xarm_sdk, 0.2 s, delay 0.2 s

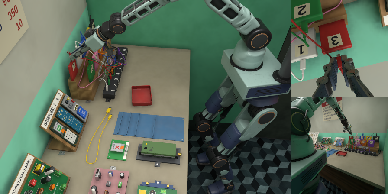R 808 -161 248, 74 -22 -64, 29 96 0, 11. Base. Camera 676 949 1044, -13 -69 -71, -98 18 0
arm.set_servo_cartesian([808.2, -160.7, 247.7, 179.8, 50.4, 163.0])
arm.set_gripper_position(70)
base.move(0.0, 0.0, 0.0)

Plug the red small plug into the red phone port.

arm.set_servo_cartesian([807.9, -161.7, 236.3, 179.2, 49.9, 162.6])
arm.set_gripper_position(0)
base.move(0.0, 0.1, 0.0)
